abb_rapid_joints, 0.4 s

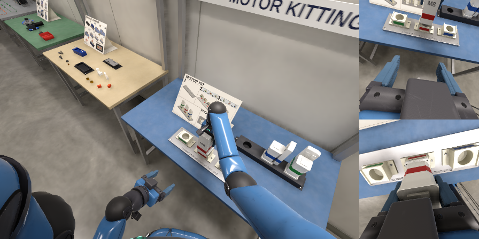R joints -17 34 68 3 -104 48, 594 -49 169, -6 3 -100, -50 -86 1, 68. L joints -4 -45 142 26 -51 -33, 322 126 224, 68 -38 -62, -48 -88 1, 82. Torso joints 832. Base. Camera 106 14 903, 63 12 -77, 19 -98 0
T_ROB_R: MoveAbsJ [-16.9,33.8,67.7,2.7,-104.4,47.8], vmax, fine, tool0;
T_ROB_R: g_MoveTo 68.1;
T_ROB_L: MoveAbsJ [-3.6,-45.0,141.6,25.6,-50.8,-32.9], vmax, fine, tool0;
T_ROB_L: g_MoveTo 81.9;
Set_torso [832.0];
Set_base [0.0,0.0,0.0];

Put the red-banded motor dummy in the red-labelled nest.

T_ROB_R: MoveAbsJ [-16.9,33.7,66.4,2.7,-103.0,47.7], vmax, fine, tool0;
T_ROB_R: g_MoveTo 44.5;
T_ROB_L: MoveAbsJ [-3.6,-45.1,141.6,25.6,-50.8,-33.0], vmax, fine, tool0;
Set_base [0.0,0.1,0.0];
